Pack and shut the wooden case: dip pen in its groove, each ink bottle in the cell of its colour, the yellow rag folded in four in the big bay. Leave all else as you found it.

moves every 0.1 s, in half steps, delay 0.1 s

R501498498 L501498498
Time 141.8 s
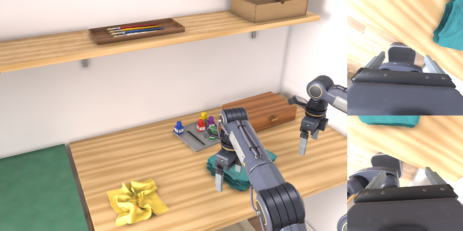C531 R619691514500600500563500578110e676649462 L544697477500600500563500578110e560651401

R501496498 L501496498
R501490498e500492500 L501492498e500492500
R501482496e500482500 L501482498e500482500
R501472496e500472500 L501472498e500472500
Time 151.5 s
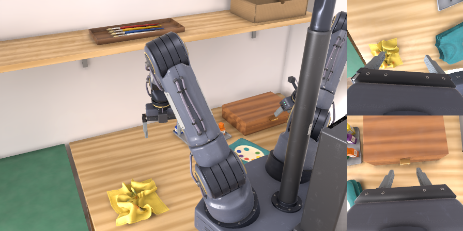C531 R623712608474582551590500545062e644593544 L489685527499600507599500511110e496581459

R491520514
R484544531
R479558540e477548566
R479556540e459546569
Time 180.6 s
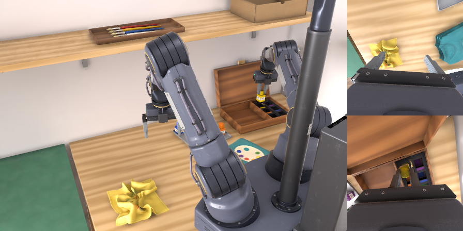C531 R613718664496597523599500515023e607629579 L489685527499600507599500511110e496581459

R497510495
hold
hold
hold
hold
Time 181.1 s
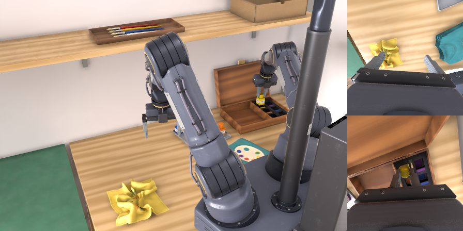C531 R612719664497597524599500515023e607629579 L489685527499600507599500511110e496580459

hold
hold
R499496497
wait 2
R500504494500504500500
R501512490500506500500
R500518492
R501520496
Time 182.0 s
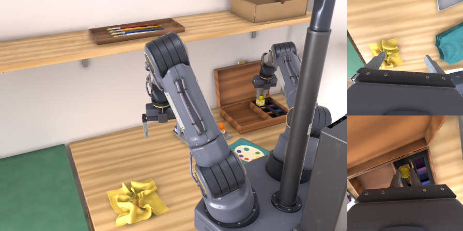C531 R612722663497597524599500512023e607630579 L489685527499600507599500511110e496580459

R501526498
R499530496
R499518496
hold
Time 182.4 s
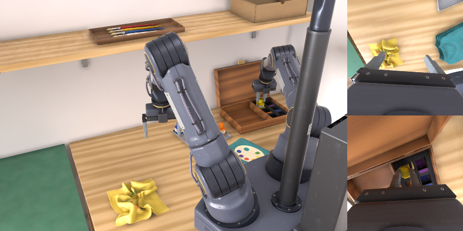C531 R612727664497597524599500512023e607633580 L489685527499600507599500511110e496580459

hold
R501498496500500500513
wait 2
R499496496
hold
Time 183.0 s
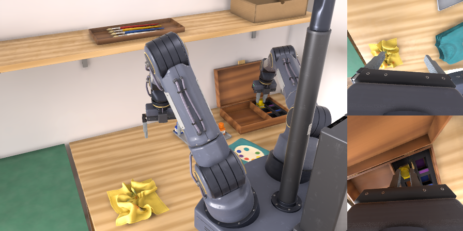C531 R612727663497597524599500512036e607633580 L489685527499600507599500511110e496580459

hold
hold
hold
R499470496
R492444491500500500506
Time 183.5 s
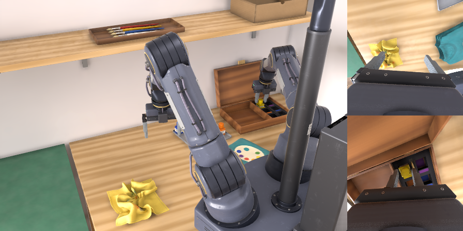C531 R612726663497597524599500512036e607632580 L489685527499600507599500511110e496581459

R464438474502500501500
R431460453502502501500e451430468
R408482440504502501500e438434464
R400494433506502500500
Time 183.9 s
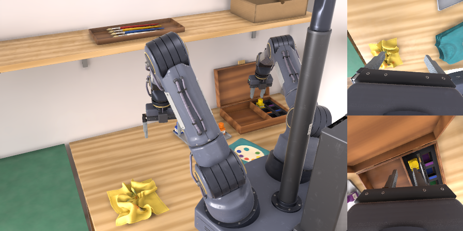C531 R600717655497597526599500511042e599618574 L489685527499600507599500511110e496580459

R398500430506502500500
R394500429504502499500
R398502432504502501500
R394502431504502501500
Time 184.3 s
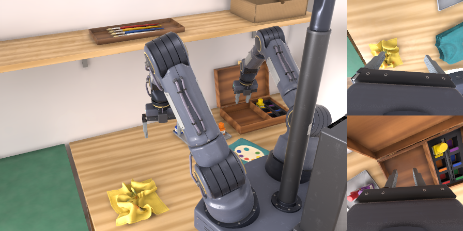C531 R578718642497595530599500510042e585609566 L489685527499600507599500511110e496580459

R396502432506502500500
R392502428506502500500
R396502430506502502500
R403502436504502501500
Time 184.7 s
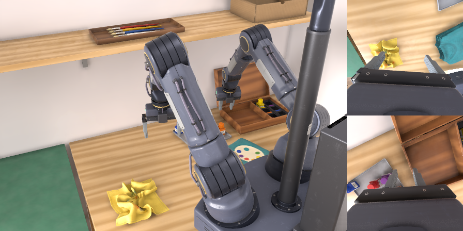C531 R556718628497594534600500508042e569606555 L488685527499600507599500511110e496580459

R420500448504502501500
R443500461
R471500478502500501500
hold
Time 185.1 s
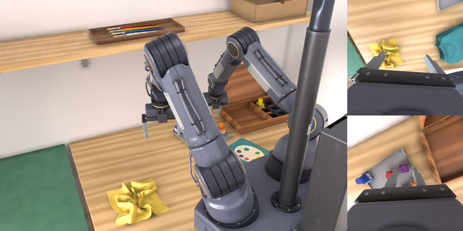C531 R544719620497593536600500508042e560606547 L488685527499600507599500511110e496580459

hold
hold
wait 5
R502500501
hold
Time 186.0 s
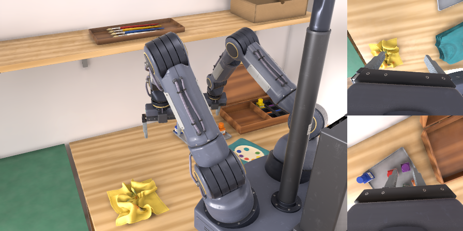C531 R544719620497593536600500508042e560606547 L488685527499600507599500511110e496580459

hold
hold
R501516509
R500532519
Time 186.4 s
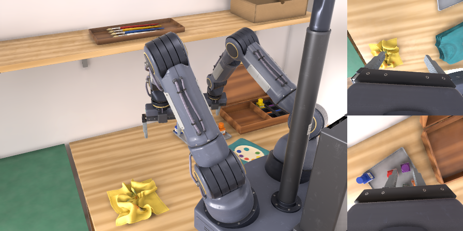C531 R544720620497593536600500508042e560607548 L489685527499600507599500511110e496580459

R501542517
R502538507
R503524499
R501508498
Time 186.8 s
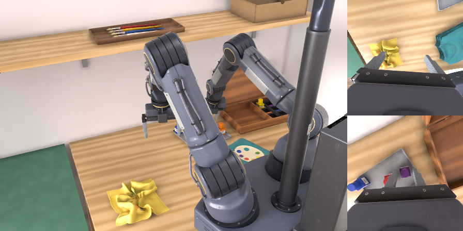C531 R544728623497593536600500508042e558613553 L488685527499600507599500511110e496580459

hold
hold
R501498498500500500477
hold
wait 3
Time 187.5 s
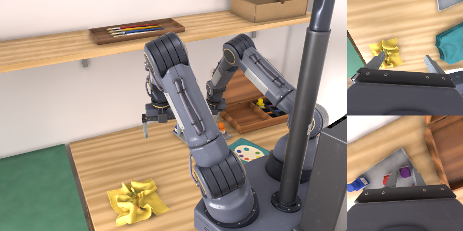C531 R544728623497593536600500508028e558613552 L488685527499600507599500511110e496580459

hold
hold
hold
R503466499
R503434499
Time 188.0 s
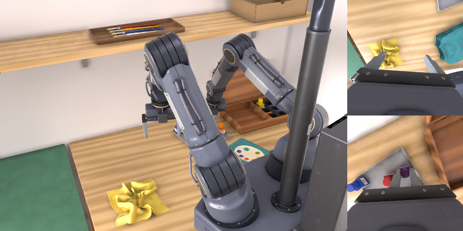C531 R544726623497593536600500508023e559612552 L488685527499600507599500511110e496580459

R506408502
R517404507500498500500
R554430529500496500500
R591468550500494500500e562484536
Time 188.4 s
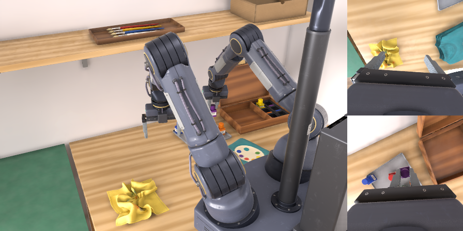C531 R548708625496593536600500509023e566601548 L488685526499600507599500511110e496580459

R612494563500494500500e573500554
R612498564500494500500
R618498566501494498500
R616496566502494501500
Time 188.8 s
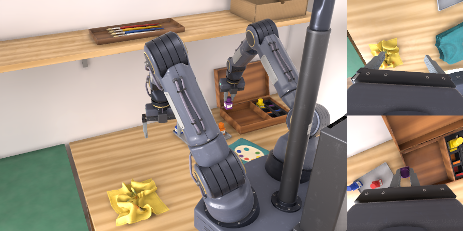C531 R572708639495593535599500514023e583602559 L489685527499600507599500511110e496580459

R614498563502494501500
R614498563500494500500
R616498564500494500500
R616498564500494500500
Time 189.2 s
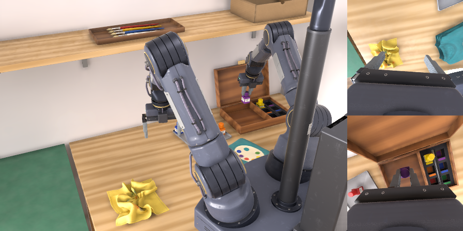C531 R595708652494594535598500518023e600607568 L489685527499600507599500511110e496580459

R614496563502494501500
R612500563502494501500
R603516558502494501500
R586534548
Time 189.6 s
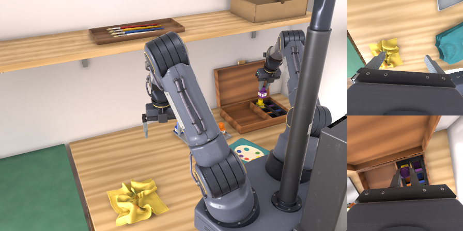C531 R619709666492593535597501522023e614620575 L489685527499600507599500511110e496580459

R549548526502498501500
R518554508
R501536498
R497512497501500498500
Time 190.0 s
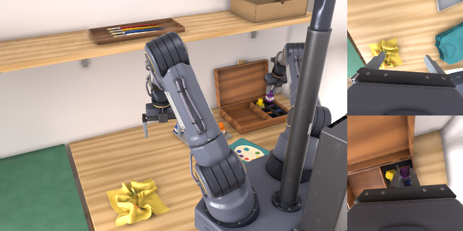C531 R625720669491593535597501523023e618630579 L489685527499600507599500511110e496580459

hold
hold
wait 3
R499496496
hold
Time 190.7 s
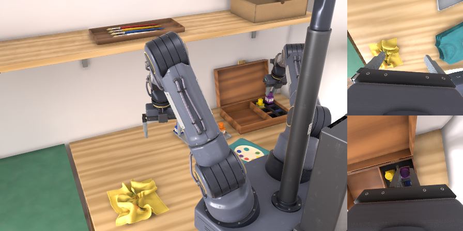C531 R625720669492593535597500523023e618630579 L489685527499600507599500511110e496580459

hold
hold
R499504497500498500500
R498512499
R499518497
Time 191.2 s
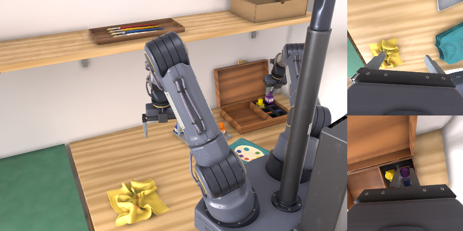C531 R625720669491593535597500524023e618632579 L489685527499600507599500511110e496580459

R499520497
R501522498
R501526498
R499516497
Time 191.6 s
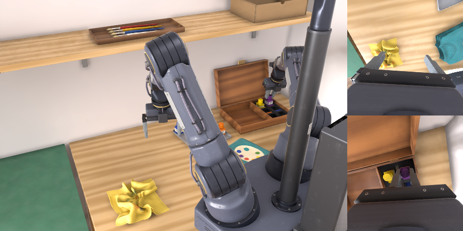C531 R625726669491593535597500524023e618635580 L489685527499600507599500511110e496580459

R499504497
hold
hold
R499498497500500500513
hold
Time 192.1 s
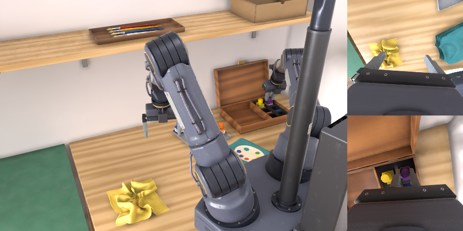C531 R625727669491593535597500524023e618636580 L489685527499600507599500511110e496580459

hold
hold
hold
hold
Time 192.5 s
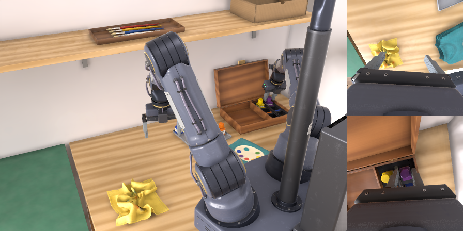C531 R625727669491593535597500524036e618636580 L489685527499600507599500511110e496580459

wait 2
R499468496
R494442492500500500506
R468438469
R439458441496500499500e458418474
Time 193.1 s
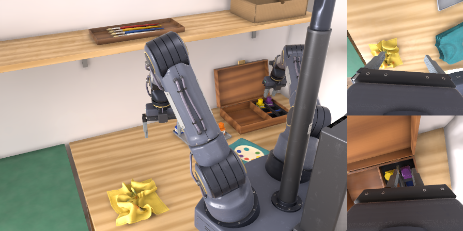C531 R622719667491593535597500524036e617627578 L489685527499600507599500511110e496580459

R420478422e446420471
R411492416494500498500
R409502411
R410502413494500498500
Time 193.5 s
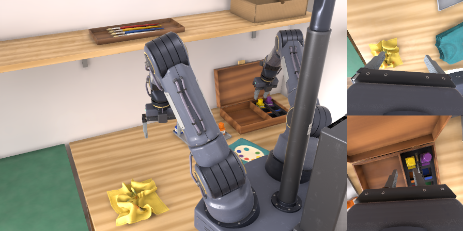C531 R604717651492594532597500524042e606612571 L489685527499600507599500511110e496580459

R410502413
R408502412494498498500
R409502411494498498500
R410500413494500500500
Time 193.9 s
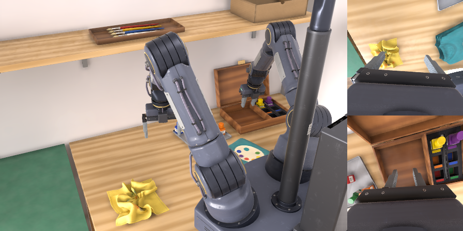C531 R585718633493596529597500525042e594603564 L489685527499600507599500511110e496580459

R410500413
R409502415496500499500
R409504415494500498500
R411502416494500498500
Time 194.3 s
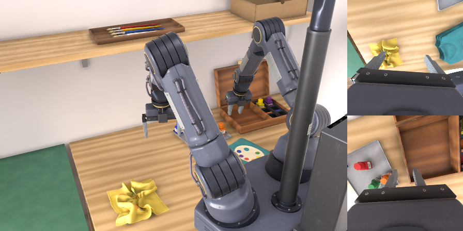C531 R566718616493596526597500525042e580599555 L489685527499600507599500511110e496580459

R430502430496500499500
R450500451
R475500473
R493500489498500499500
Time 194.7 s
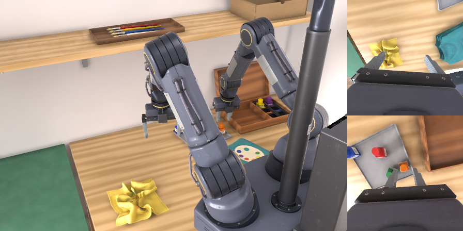C531 R555719605494597524597500524042e571597548 L488685527499600507599500511110e496580459

R501498498
hold
hold
hold
hold
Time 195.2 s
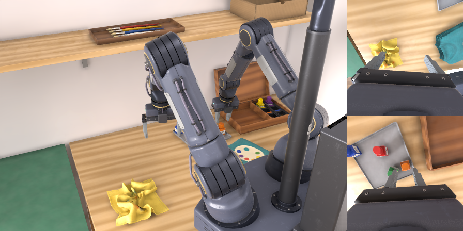C531 R555719605494597523597500524042e571597548 L489685527499600507599500511110e496580459

hold
hold
R503500499
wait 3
R499516510
R497534518
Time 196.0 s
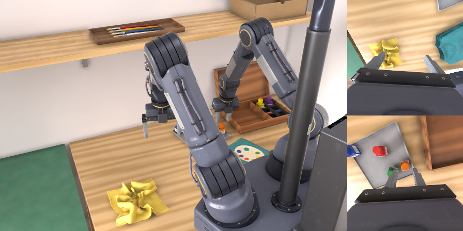C531 R555719605494597523597500524042e571598549 L489685527499600507599500511110e496580459

R497544516
R498540506
R503524499
hold
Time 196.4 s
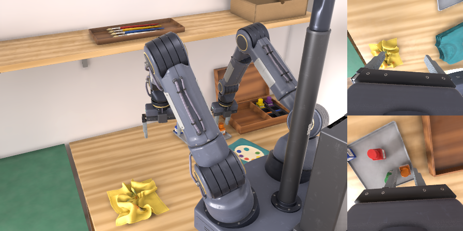C531 R554728608494597523597500525042e569605554 L488685527499600507599500511110e496580459

hold
hold
R500498500500500500477
hold
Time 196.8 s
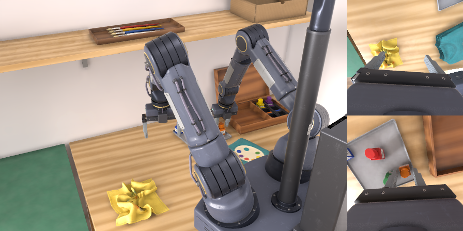C531 R554728608494597523597500525042e569604554 L489685527499600507599500511110e496580459

hold
hold
hold
hold
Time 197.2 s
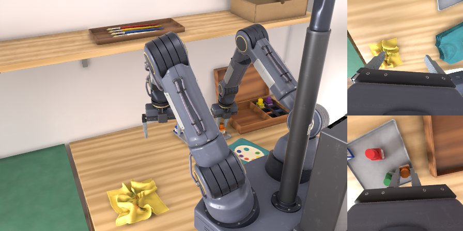C531 R554728608494597523597500525023e569605554 L489685527499600507599500511110e496580459

hold
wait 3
R501468498
R501436498
R504408501e516448457
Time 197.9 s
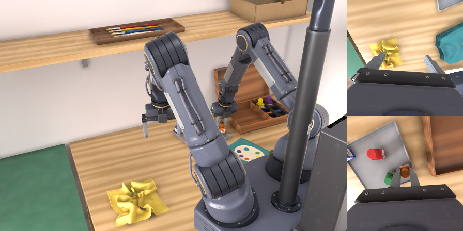C531 R554722608494597523597500525023e570600551 L488685527499600507599500511110e496580459

R514406509e523450461
R545430531e541468490
R581464555e557490526
R604490568e565508546
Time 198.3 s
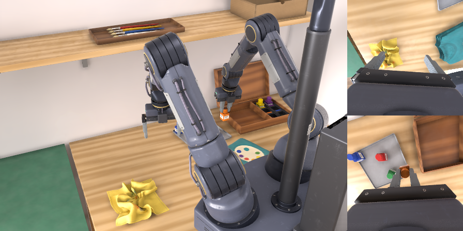C531 R563708614494597523597500525023e578594549 L488685526499600507599500511110e496580459

R608496572
R609498572
R604496568
R608498572
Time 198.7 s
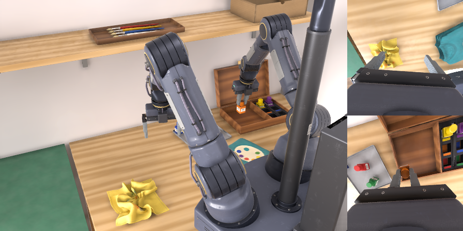C531 R585708629494597523597500525023e592597558 L489685527499600507599500511110e496581459

R608498572
R608498572
R602500568502502501500
R592518560
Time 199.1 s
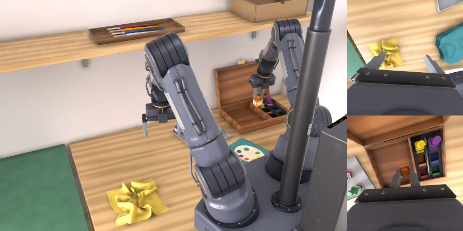C531 R607708644494597523597500524023e605605567 L489685527499600507599500511110e496581459

R577536549
R544550528
R516552509
R499534497
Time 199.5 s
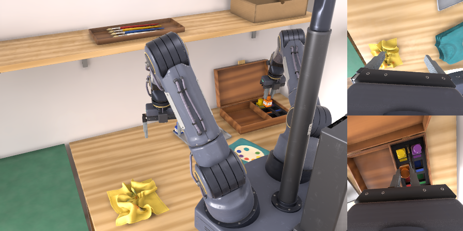C531 R618718651494597523597500524023e611616574 L489685527499600507599500511110e496581459

R497510495501500498500
hold
hold
hold
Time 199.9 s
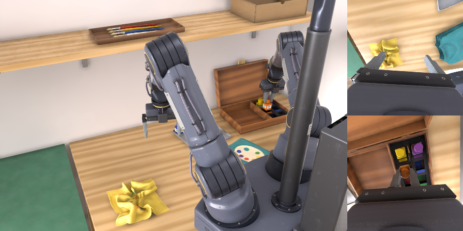C531 R618720651495597523597499524023e610617574 L489685527499600507599500511110e496581459

hold
hold
hold
R499496497
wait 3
R501504496
R501512496500502500500
R499518496
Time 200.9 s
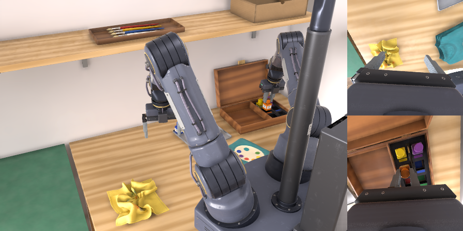C531 R618721651495597523597499523023e610618574 L489685527499600507599500511110e496581459

R499520497
R501526498
R501528498
R501518498
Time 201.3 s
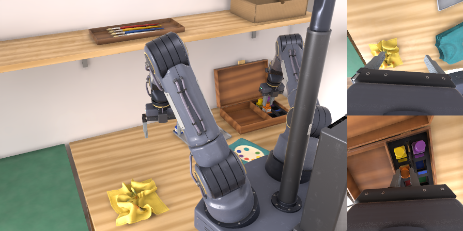C531 R618727651495597523597499523023e610621576 L489685527499600507599500511110e496581459

hold
hold
R499496496500500500513
hold
hold
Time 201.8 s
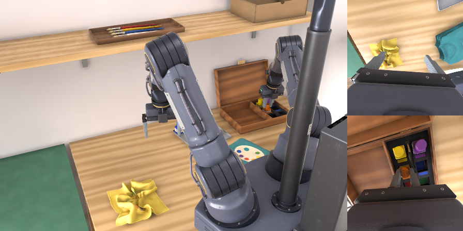C531 R618727651495597523597499523023e610622576 L489685527499600507599500511110e496581459

hold
hold
hold
R497466497e490482493
R488438492500500500506e485460483
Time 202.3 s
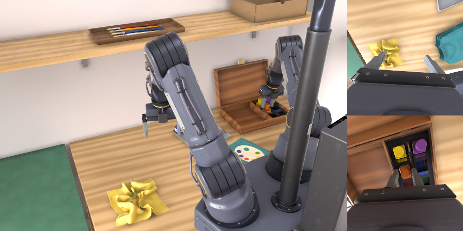C531 R618727651495597523597499523036e610620576 L489685527499600507599500511110e496581459

R450436480502498501500e468450475
R409462463500496500500
R380484454500494500500
R373496450500492500500
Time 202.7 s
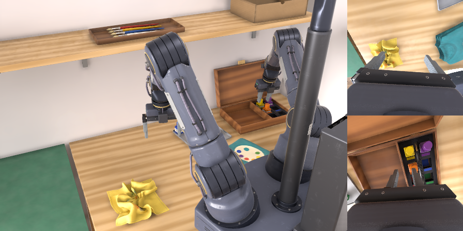C531 R605717646494597523597500525042e601610570 L489685527499600507599500511110e496581459

R373502450500494500500
R375500450500494500500
R373500450500492500500
R371500449500492500500
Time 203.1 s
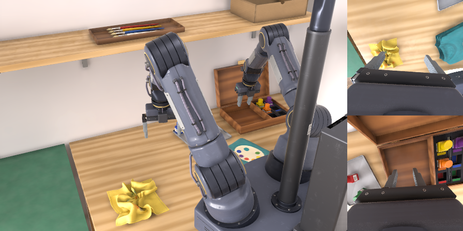C531 R579717636493597523596499529042e586607564 L489685527499600507599500511110e496581459

R373502452500494500500
R369502449499494502500
R371502449499494502500
R375500452500494500500e422514461
